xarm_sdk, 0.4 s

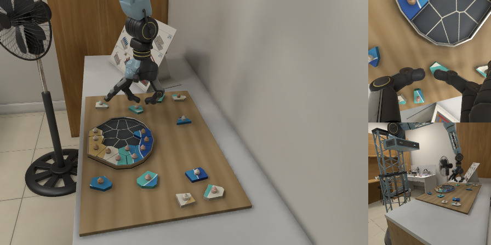R 639 317 68, -1 1 -100, -88 47 1, 17, tips 0 -22 158, 30 124 157, 0 19 160, -30 125 157. Base. Camera 441 -645 615, 30 78 -54, 94 -32 6
arm.set_servo_cartesian([639.4, 316.8, 67.8, 179.5, 0.3, -117.9])
arm.set_gripper_position(94)
arm.move_thumb(0.0, -21.6, 158.1)
arm.move_index(30.3, 124.2, 157.2)
arm.move_middle(0.0, 18.6, 160.4)
arm.move_ring(-30.3, 124.9, 156.7)
base.move(0.0, 0.0, 0.0)

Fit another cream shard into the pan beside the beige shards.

arm.set_servo_cartesian([741.3, 370.1, 66.8, 179.8, 0.5, -111.0])
arm.set_gripper_position(96)
arm.move_thumb(0.0, -22.3, 158.1)
arm.move_index(30.3, 124.0, 157.3)
arm.move_middle(0.0, 18.7, 160.4)
arm.move_ring(-30.3, 124.7, 156.9)
base.move(0.1, 0.0, 0.0)
